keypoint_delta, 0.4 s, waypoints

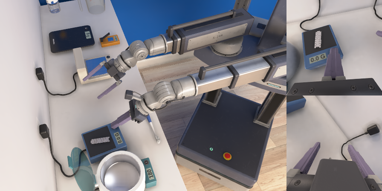R -206 800 674, -78 54 -31, -62 -57 54, 80. L -111 827 514, -75 66 -11, -15 0 99, 0. Camera 1681, 0 78 62, 100 1 0

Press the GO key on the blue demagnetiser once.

R499501499 L500501500499498500499498500
